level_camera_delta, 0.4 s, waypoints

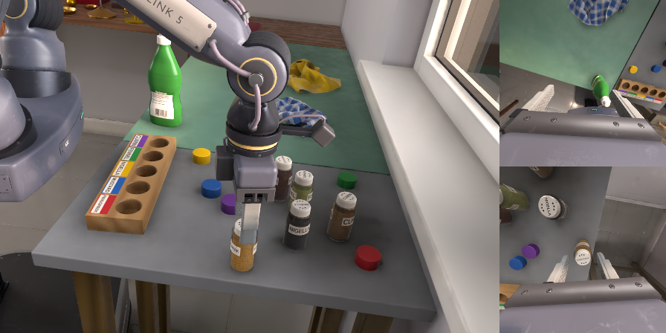R 25 372 468, 0 100 0, 13 0 -99, 53. L -99 148 1034, 0 100 0, 13 0 -99, 110. Base. Camera 1259, 4 52 86, 100 -8 0

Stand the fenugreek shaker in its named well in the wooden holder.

R501529500 L500500500500500500500 B500500500
